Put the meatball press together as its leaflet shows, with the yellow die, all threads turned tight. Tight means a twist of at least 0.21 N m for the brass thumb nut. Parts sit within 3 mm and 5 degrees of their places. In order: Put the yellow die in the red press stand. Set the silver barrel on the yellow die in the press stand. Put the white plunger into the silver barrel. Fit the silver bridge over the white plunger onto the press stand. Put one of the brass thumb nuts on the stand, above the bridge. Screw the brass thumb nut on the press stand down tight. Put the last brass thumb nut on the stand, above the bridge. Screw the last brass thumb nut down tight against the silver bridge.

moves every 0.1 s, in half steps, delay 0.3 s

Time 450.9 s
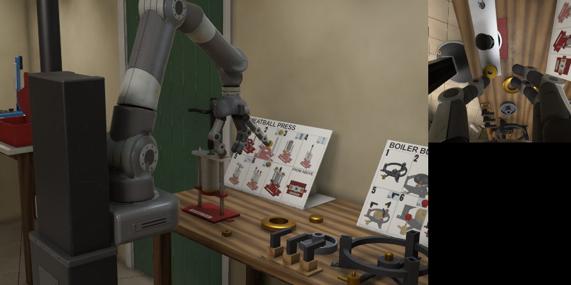C512 R506603705500600500585500553048t500463676i530534678m500534678r470625657e460492628

R515500535t500501500
R526500529t500503499
R537500514t500504499e509512521
R541500497t500505499
R541500480t500506499
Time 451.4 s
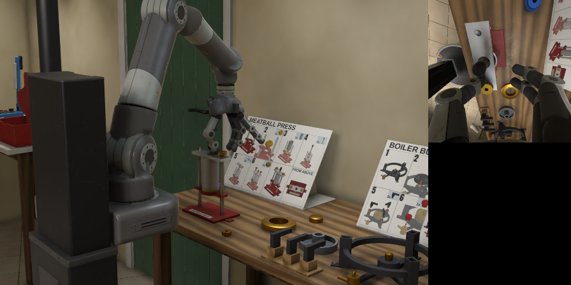C512 R506603715500600499585500553052t500459677i530534678m500534678r470625657e463496635

R538500463
R525500451t500501500
R501500454t500499501
R482500463t500498501
R469500471t500496501
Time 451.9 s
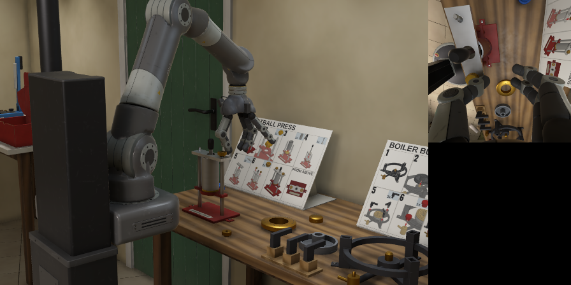C512 R515603710500600500585500552043t500468675i530534678m500534678r470625657e464496635

R460500484
R454500502t500493501
R463502511t500493501
R479502512t500495501
hold
